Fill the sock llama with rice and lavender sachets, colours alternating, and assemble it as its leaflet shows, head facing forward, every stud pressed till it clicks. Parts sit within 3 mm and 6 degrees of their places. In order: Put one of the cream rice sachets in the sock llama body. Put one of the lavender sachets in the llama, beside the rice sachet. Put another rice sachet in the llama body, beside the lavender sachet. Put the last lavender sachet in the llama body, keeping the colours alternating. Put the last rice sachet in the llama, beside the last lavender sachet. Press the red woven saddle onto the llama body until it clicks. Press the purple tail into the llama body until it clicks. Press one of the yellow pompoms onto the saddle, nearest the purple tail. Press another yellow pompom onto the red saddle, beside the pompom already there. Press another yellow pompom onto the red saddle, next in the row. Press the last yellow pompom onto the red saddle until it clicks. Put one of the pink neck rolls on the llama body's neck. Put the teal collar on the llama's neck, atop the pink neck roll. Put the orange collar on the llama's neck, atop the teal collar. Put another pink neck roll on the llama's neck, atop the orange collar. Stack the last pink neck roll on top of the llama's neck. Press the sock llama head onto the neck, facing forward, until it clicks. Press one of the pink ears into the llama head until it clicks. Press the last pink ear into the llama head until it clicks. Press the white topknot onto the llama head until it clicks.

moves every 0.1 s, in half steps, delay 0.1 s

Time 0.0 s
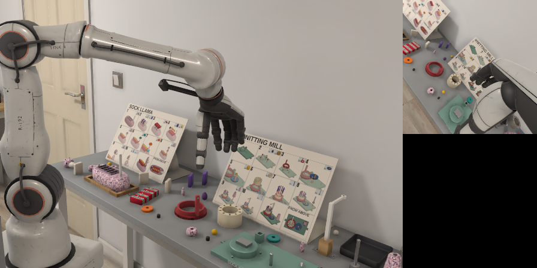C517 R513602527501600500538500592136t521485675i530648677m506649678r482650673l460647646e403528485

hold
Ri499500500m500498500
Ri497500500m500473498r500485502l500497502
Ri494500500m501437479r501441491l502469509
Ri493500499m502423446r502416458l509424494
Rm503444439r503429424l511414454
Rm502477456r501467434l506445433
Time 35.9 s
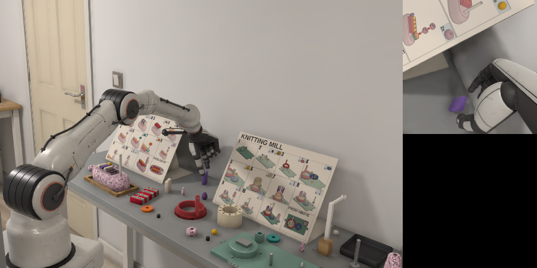C517 R511670672525597493526500597035t521528677i521607678m509562605r486557594l470556584e444579556

R500512497t500504500i500494500
Rt500504500i500494500
Rt500504500i500494500
Rt500504500i500494500
Rt500504500i500494500
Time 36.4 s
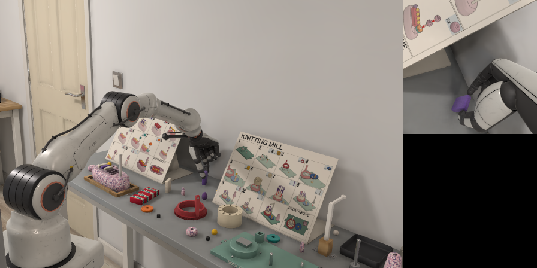C517 R512672672525597493526500597024t521534677i522598678m509562605r486557594l470556584e444580556

Rt500504500i500494500
Rt500502499i500496499
Rt501507498i501492497m500500498r500500498l500500498
Rt501513497i501487496m500500495r500500496l501500496
Rt501516496i501486496r500500496
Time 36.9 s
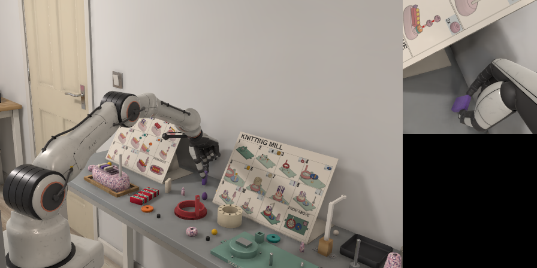C517 R512672672525597493526500597021t521536676i522594678m509562603r486557592l470556582e444580556

R499492498m500500495r500500496l501501496
R499470498500504500500t501515497m500500496r500500496l501501496
R499444498500510500500i502486497m500500496r500501496
R499416498500514500500m500500496r500501496l500501497
R493404498500518500500m500500496r500501496l500501497
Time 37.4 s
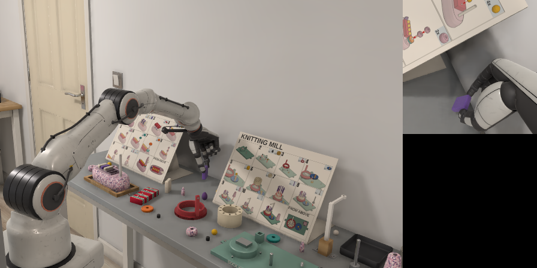C517 R512662671524597492532500595020t521537676i521594678m509562596r486558585l470557577e442576555

R475400497500520500500m500500496r499501496l500501497
R452412494499522498500m500500496r499501497l500501497
R426442490498526501500
R406470487500528503500m500501497r500502498l500501498
R396490485500526503500
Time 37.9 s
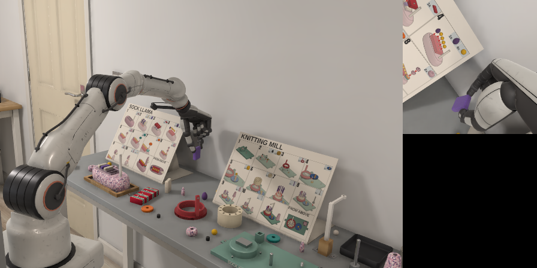C517 R496643670520597489553499585020t521537676i521594678m509562590r486559581l469559573e432564551

R396502485498522501500
R395508483498522501500m500501500r499502499
R391506484498522501500
R395504486498516501500
R392506486497510502500
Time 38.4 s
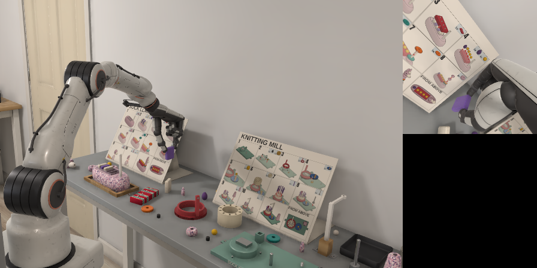C517 R468644666516598487568499573021t521537676i521594678m509564589r485561579l469559572e418556549

R396504485496502501500
R391504484496498498500
R392502486496496498500
R392502486496494498500
R395500486496494498500
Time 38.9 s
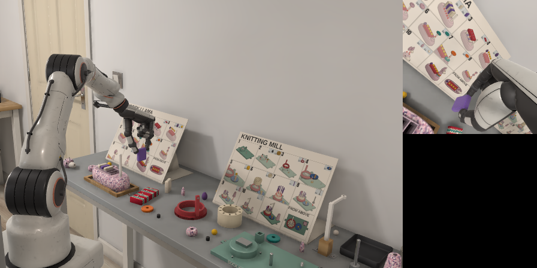C517 R439645663519597485567498574021t521537676i521594678m509564589r485561579l469559572e406552545

R396502485496494501500
R398504486496496501500
R406510487496498498500
R437526491497504500500
R473536495498510501500
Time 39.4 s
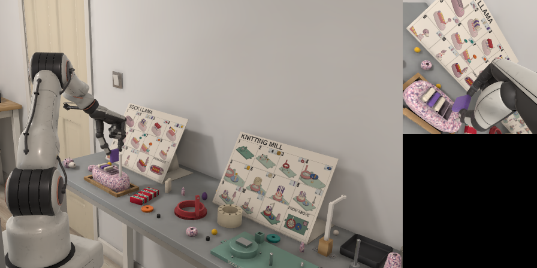C517 R414648660521596483566499575021t521537676i521594678m509564589r485561579l469559572e396552546

R495526497498508501500
R500506497
hold
hold
hold
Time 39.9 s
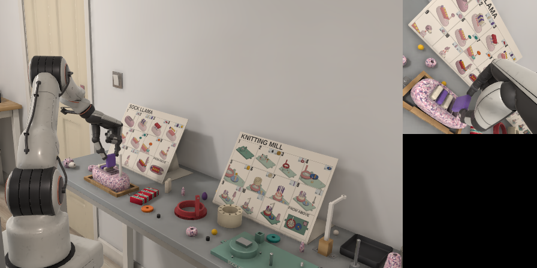C517 R413652660519596482569500573021t521537676i521594678m509564589r485561579l469559572e395554547

hold
R503498498
Rt500514497
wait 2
R500500497501500502500
R500502497501498502500
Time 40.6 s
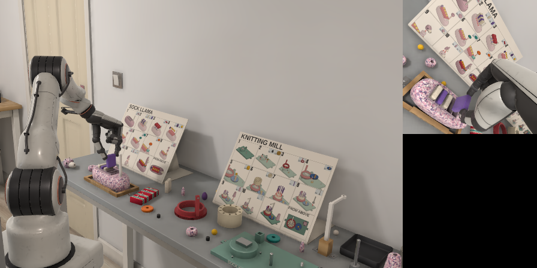C517 R413652660519596482569500573021t521537676i521594678m509564589r485561579l469559572e395554547

R500506497
R500510497
R500516497
R502520496
R502528496
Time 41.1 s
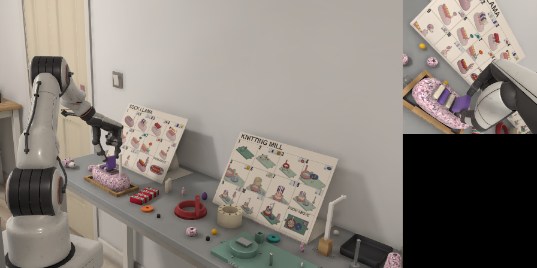C517 R413655660519597482568500573021t521537676i521594678m509564589r485561579l469559572e395555548

R500532497501500502500
R500534497
R502530499
R500522497
R500514497
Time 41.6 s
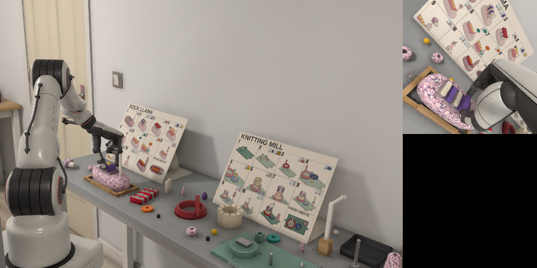C517 R413664660518597482568501573021t520537676i521594678m509564589r485561579l469559572e395557551

R500506497
hold
hold
Rt501510498i502489498
Rt500504499i500496499
Rt500499500i500501500
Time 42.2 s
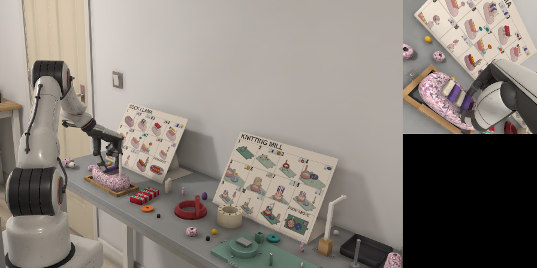C517 R413666660518597483568500573021t520537676i521595678m509564589r485561579l469559572e395558551

Rt500499500i500501500
Rt500498500i500502500
Rt500498500i500502500
Rt500494500i500506500m500499502r500499502l500499502
Rt500495500i500506500m500499508r500500505
